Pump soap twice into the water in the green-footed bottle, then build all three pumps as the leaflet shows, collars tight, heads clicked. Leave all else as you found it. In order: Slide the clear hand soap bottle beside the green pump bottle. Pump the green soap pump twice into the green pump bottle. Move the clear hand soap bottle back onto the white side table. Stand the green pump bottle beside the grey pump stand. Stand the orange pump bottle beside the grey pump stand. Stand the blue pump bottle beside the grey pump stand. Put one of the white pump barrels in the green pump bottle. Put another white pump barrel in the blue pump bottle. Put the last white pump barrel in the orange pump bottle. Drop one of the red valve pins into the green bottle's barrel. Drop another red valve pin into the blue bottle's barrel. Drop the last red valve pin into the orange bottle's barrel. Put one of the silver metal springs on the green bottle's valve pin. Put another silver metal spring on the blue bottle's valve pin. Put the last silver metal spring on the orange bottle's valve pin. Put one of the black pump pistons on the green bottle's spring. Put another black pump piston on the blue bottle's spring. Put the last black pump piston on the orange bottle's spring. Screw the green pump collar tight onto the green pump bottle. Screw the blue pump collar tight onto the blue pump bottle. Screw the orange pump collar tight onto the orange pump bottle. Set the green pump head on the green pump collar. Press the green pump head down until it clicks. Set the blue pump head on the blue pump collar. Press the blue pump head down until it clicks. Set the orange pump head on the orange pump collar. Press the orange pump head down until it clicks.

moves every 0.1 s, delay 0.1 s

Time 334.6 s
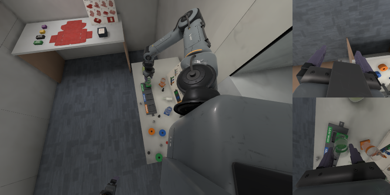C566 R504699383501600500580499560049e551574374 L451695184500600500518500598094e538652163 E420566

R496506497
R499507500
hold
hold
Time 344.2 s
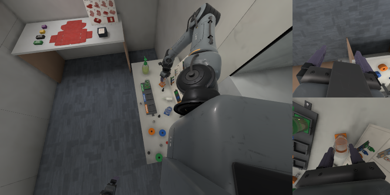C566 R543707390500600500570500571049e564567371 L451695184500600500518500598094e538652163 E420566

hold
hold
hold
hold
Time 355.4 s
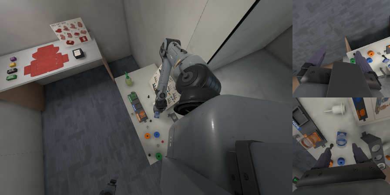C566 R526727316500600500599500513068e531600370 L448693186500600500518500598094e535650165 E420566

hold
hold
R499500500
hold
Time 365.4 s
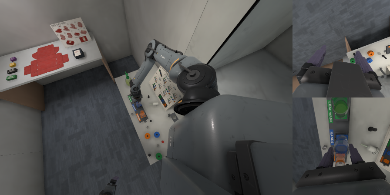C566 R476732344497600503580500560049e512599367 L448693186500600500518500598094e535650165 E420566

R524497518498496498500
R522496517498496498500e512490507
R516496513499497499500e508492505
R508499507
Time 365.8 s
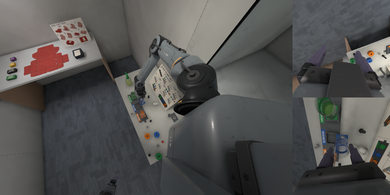C566 R487730352500600500576500565049e519594371 L448693186500600500518500598094e535650165 E420566

R503502501
hold
hold
hold
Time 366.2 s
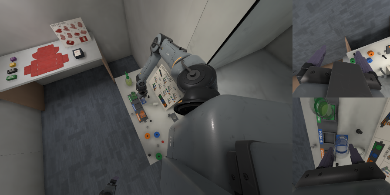C566 R488731353500600500576500565049e519594371 L448693186500600500518500598094e535650165 E420566

R492502494500501500500
R485505489501503501500
R482507486501503501500
R483508486501503501500
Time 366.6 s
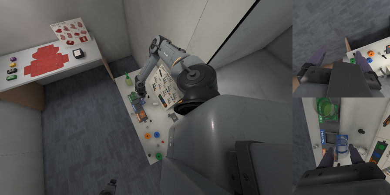C566 R484732350499600501577500563049e515597369 L448693186500600500518500598094e535650165 E420566

R482507486502503501500
R484507487502503501500
R488506490501503501500
R492506494
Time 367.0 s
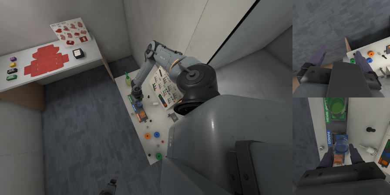C566 R477735344498600503580500560049e511601366 L448693186500600500518500598094e535650165 E420566

R496506498
R499507499
hold
hold
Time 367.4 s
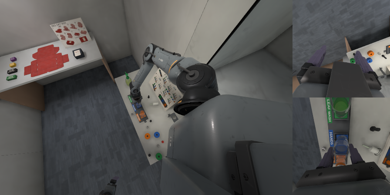C566 R475737343498600504581500559049e508603364 L448693186500600500518500598094e535650165 E420566

R502505500
hold
R502503500
R502496500
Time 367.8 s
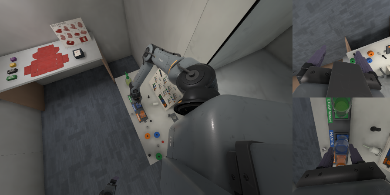C566 R474737343498600504581500559049e508603364 L448693186500600500518500598094e535650165 E420566

R501488500
R500485502
R502489503
R509494507499498499500
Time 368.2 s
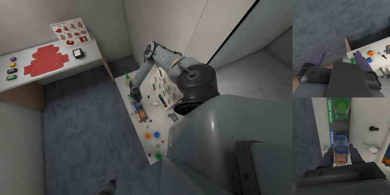C566 R475732343497600503581500559049e511600366 L448693186500600500518500598094e535650165 E420566

R515497511499497499500
R521497516498497499500
R524497517498496499500
R521497517499496499500
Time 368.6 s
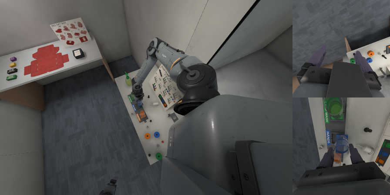C566 R481731347498600501578500562049e515597369 L448693186500600500518500598094e535650165 E420566

R516496513499497499500
R509498506e501496502
R502502501e498498500
R498502499
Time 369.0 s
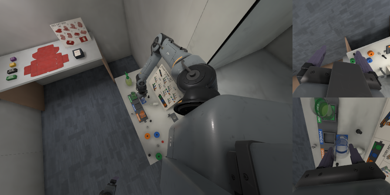C566 R488730353500600500576501565049e519594371 L448693186500600500518500598094e535650165 E420566

hold
hold
hold
R493503494501501500500
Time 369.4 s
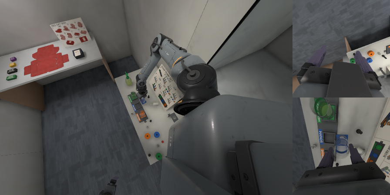C566 R488731353500600500576500565049e519594371 L448693186500600500518500598094e535650165 E420566

R486505489501502501500
R482507485502502502500
R482507486503503502500
R482507485502503502500
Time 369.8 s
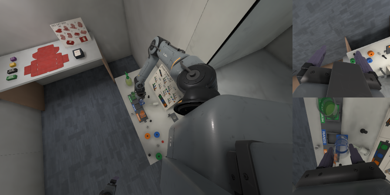C566 R483733349498600502577500564049e515597369 L448693186500600500518500598094e535650165 E420566

R483507486502502502500
R487507490501502501500
R491506494
R496506497501501500500
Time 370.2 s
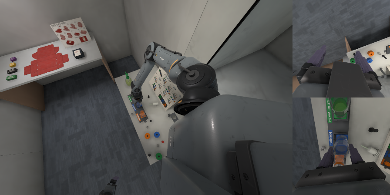C566 R475736343496600505580501560049e509603364 L448693186500600500518500598094e535650165 E420566

R499507499
hold
R503506499
hold
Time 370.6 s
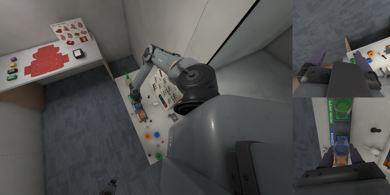C566 R474737342496600506580499560049e508604363 L448693186500600500518500598094e535650165 E420566

hold
R502496499
R502488500
R500485502499499500500
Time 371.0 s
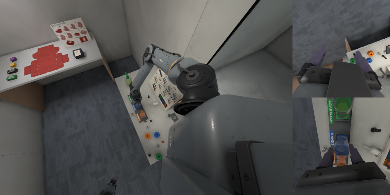C566 R474737342496600506580500560049e509603364 L448693186500600500518500598094e535650165 E420566

R501488504
R509494507499499499500
R516497511498498499500
R522497516497497498500e512490508
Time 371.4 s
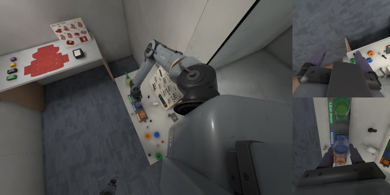C566 R476732344496600505579500561049e512599367 L448693186500600500518500598094e535650165 E420566

R525497518497497498500
R521496517498497499500
R518496513498497498500
R508499507
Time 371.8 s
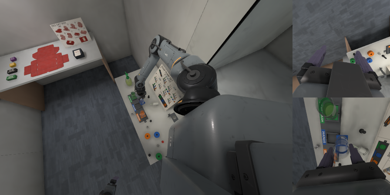C566 R486730351499600501576501564049e518595370 L448693186500600500518500598094e535650165 E420566

R501502502
R500502499
hold
hold
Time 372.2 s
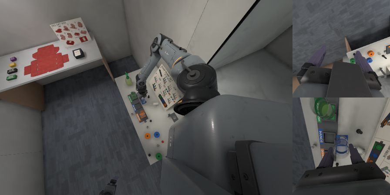C566 R488731353500600499576500566049e519594371 L448693186500600500518500598094e535650165 E420566

hold
R493502494501500501500
R485506489502501502500
R481508486503501502500
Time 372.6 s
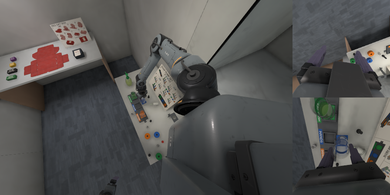C566 R486731351499600500576501565049e517596370 L448693186500600500518500598094e535650165 E420566

R482507486503501502500
R482507486503501502500
R483507486503501502500
R486507489
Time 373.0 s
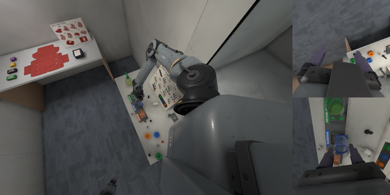C566 R478735345496600505577500564049e511601366 L448693186500600500518500598094e535650165 E420566

R491506494501500501500
R496506498
R499507499
R501507498
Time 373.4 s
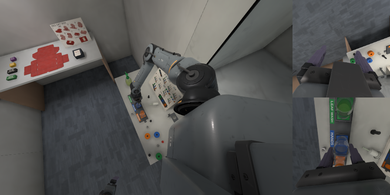C566 R474737343495600507577500564049e509603364 L448693186500600500518500598094e535650165 E420566

hold
hold
R504505499499500500500
R504503499
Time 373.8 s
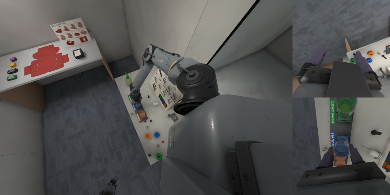C566 R473738343495600507577499564049e508604363 L448693186500600500518500598094e535650165 E420566

R502496499
R501487500
R500485502
R502488504
